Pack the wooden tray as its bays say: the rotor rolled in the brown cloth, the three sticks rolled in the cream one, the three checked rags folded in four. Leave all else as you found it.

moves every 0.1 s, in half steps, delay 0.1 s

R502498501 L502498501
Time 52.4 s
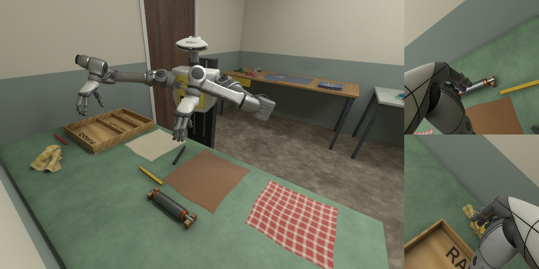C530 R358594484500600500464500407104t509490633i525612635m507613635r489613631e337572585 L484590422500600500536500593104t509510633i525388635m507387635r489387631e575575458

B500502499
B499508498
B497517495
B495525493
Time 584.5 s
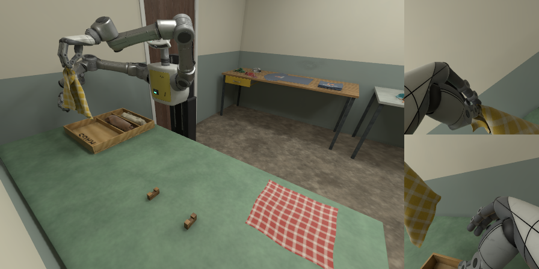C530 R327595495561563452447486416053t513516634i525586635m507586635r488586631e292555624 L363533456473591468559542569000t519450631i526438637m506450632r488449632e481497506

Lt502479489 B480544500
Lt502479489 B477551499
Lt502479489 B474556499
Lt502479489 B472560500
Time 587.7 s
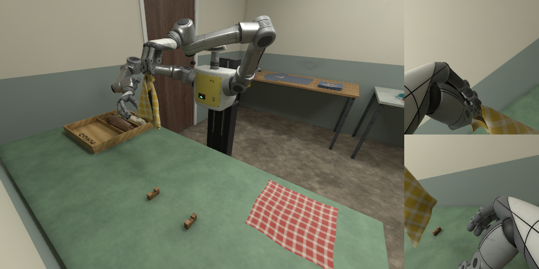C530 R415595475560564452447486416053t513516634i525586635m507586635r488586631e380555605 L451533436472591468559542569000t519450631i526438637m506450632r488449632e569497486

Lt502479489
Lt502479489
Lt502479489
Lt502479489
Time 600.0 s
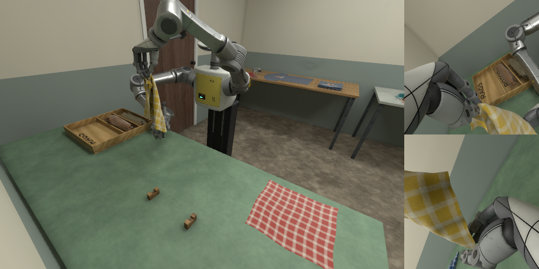C530 R459605450559486420423521440018t516534635i525567636m506568636r488569631e396578563 L448537440486599509584517449000t519449631i526439637m506451632r488449632e537523471

Rt501505500i500494500m500494500r500495500 Lt502479489
Rt501505500i500494500m500494500r500495500 Lt502479489
Rt501505500i500494500m500494500r500495500 Lt502479489
Rt501505500i500493500m500494500r500495500 Lt502479489
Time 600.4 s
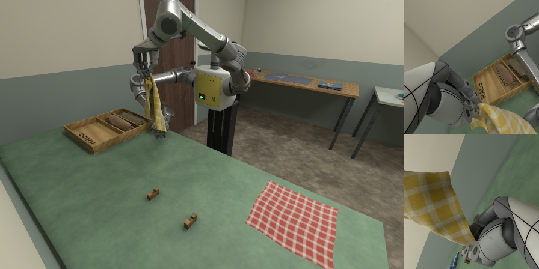C530 R459605450559486420423521440004t517540635i525560636m506560636r488563631e396578563 L448537440486599509584517449000t519449631i526439637m506451632r488449632e537523471

Rt501505500i500493499m500494500r500495500 Lt502479489
Rt501505500i500494499m500494500r500495500 Lt502479489
Rt501507499m500495499r500495500 Lt502479489
Rt501509498i498495498m500497498r500494500 Lt502479489
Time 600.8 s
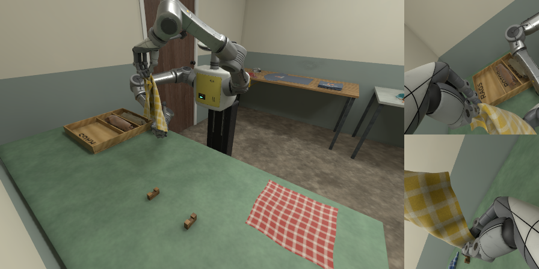C530 R459605450559486420423521440000t517542636i526555636m507554636r488557631e396578563 L448537440486599509584517449000t519449631i526439637m506451632r488449632e537523471

Rt502520493i496489496m499494497 Lt502479489
Rt504531486i495482492m499491495 Lt502479489
Rt504535483i495479490m499490494 Lt502479489
Rt504534484 Lt502479489
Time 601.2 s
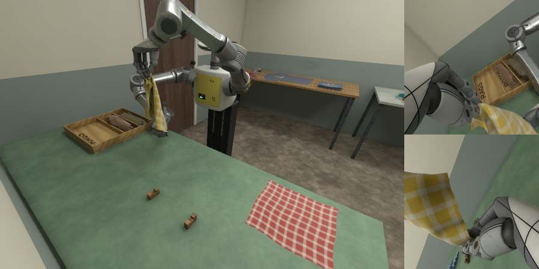C530 R459605450559486420423521440000t517545635i524556636m506552635r488552631e396578563 L448537440486599509584517449000t519449631i526439637m506451632r488449632e537523471

Rt504533483 Lt502479489
R500498503t504533484 Lt502479489
Rt504533484 Lt502479489
Rt504533484 Lt502479489
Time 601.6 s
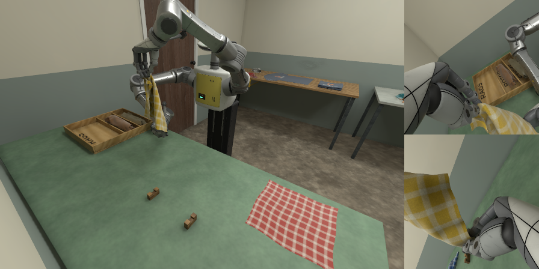C530 R459605450559486420423521440000t518545635i525556636m505550634r488552631e396578563 L448537440486599509584517449000t519449631i526439637m506451632r488449632e537523471

Rt504533484 Lt502479489
Rt504533484 Lt502479489
Rt504533484 Lt502479489
Rt504533484 Lt502479489
R499496504502498501500t504533484 Lt502479489
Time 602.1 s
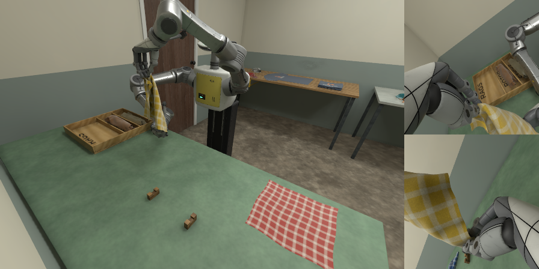C530 R459605450559486420423521440000t518545635i525556636m505550634r488552631e396578563 L448537440486599509584517449000t519449631i526439637m506451632r488449632e537523471

R486488512505496509500t504533484 L510502500501496498500t502479489
R471480518508492516500t504533484 L517504498501494498500t502479489e511500496
R466474522510490520500t504533484 L519502495503492500500t502479489e515500497
R464474523511490521500t504533484m500493496 L519502495503490500500t502479489
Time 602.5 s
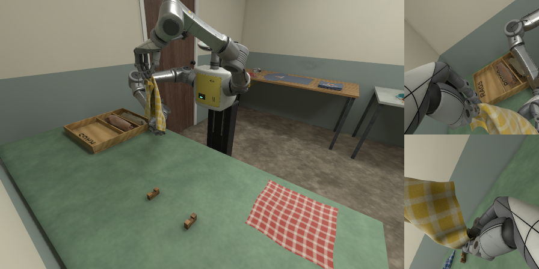C530 R455603453563494422424518437000t518545635i525556636m505550634r488552631e393573566 L450537439486599509586516451000t519449631i526439637m506451632r488449632e539523470

R466474522511492521500t504532484 L516504495501490498500t502479489
R467476520510490520500t504532484 L518504493501492498500t502479489
R467476520510490520500t504532484 L518502493503492500500t502479489
R466476522511490521500t504532484 L518502493503492500500t502479489
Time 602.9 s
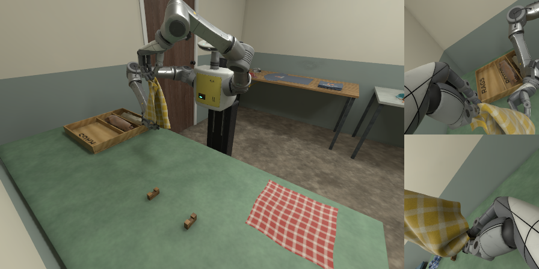C530 R447599457567510427426511433000t518546635i525556636m505550634r488552631e389561575 L453538437487599510589516457000t519449631i526439637m506451632r488449632e545522469

R469474521511490521500t504532484i495478490 L519504495503492500500t502479489
R470472520511490521500t504532484 L519504495503490500500t502479489
R472468516510492523500t504532484 L518508493504490498500t502479489
R477462513509494525500t504532484 L515512494505492496500t502479489
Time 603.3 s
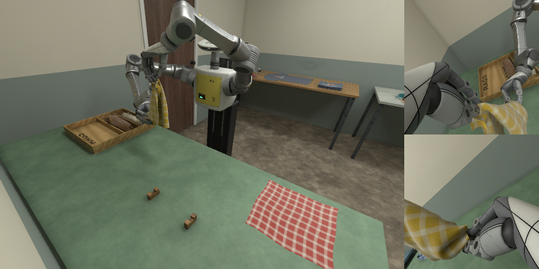C530 R440595461569527433430505429000t518546635i525557636m505550634r488552631e388550583 L457539435486598511592517464000t519449631i526439637m506451632r488449632e550523467

R481458511509494525500t504532484 L515514494507492498500t502479489
R481458511510496523500t504532484 L515514494506492499500t502479489
R481458511510496523500t504532484 L516514495506490499500t502479489
R483458512509494525500t504531484 L516514495507490498500t502479489
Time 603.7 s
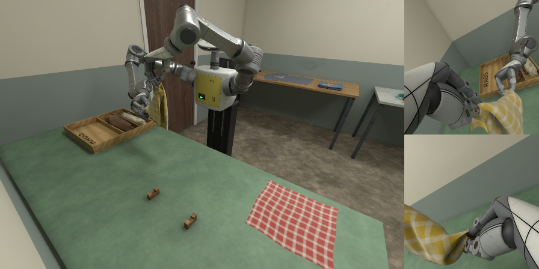C530 R436587464566542438432498427000t518546635i525557636m505550634r488552631e390536587 L460543433487598515594517471000t519449631i526439637m506451632r488449632e554524465

R483460512509494525500t504531484 L515512494507492498500t502479489e506504499
R481460511509494525500t504531484 L515514494507492498500t502479489
R481458511510496523500t504531484 L514512495506492499500t502479489
R481458511510496523500t504531485 L515514494506490499500t502479489
